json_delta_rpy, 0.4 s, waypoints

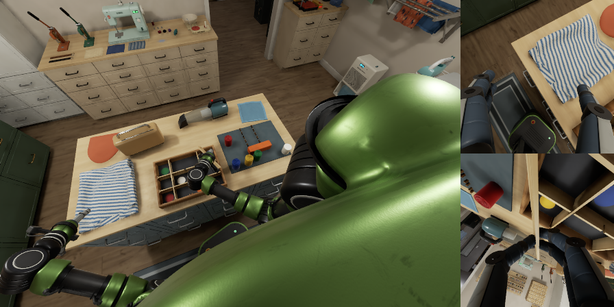R 528 -171 147, 64 -24 -73, -15 89 -42, 0, tips 0 -9 144, 12 7 146, -12 7 147. L 467 434 245, 40 32 -86, 63 -77 1, 126, tips 0 75 145, 12 -74 147, -12 -74 147. Base. Head -34 60. Camera 89 -38 933, 41 -28 -87, -56 -83 0

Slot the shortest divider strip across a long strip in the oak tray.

{"right": {"position": {"x": -11.5, "y": 112.3, "z": -9.1}, "rotation": {"roll": 25.5, "pitch": 13.3, "yaw": -16.6}, "thumb": {"thumb_x": 0.0, "thumb_y": 23.1, "thumb_z": -13.2}, "index": {"index_x": 0.0, "index_y": -19.4, "index_z": -10.4}, "middle": {"middle_x": 0.0, "middle_y": -22.5, "middle_z": -12.5}}, "left": {"position": {"x": -0.2, "y": 0.3, "z": -0.1}}, "base": {"forward": 0.1, "left": 0.0, "turn_left": 0.0}, "head": {"pan": 0.1, "tilt": 0.0}}
